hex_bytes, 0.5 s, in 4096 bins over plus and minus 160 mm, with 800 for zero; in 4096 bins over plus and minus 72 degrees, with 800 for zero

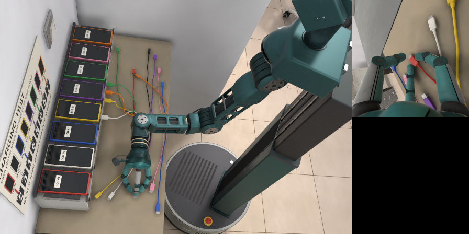R 56 1206 346, 0 65 -76, -1 76 65, 25, tips 0 -21 152, 18 11 153, -18 10 153. Base. Camera 1228, 15 87 47, 99 -17 0

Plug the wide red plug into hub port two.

80785A8048B97FF804D46800800800800800800800800800800800800
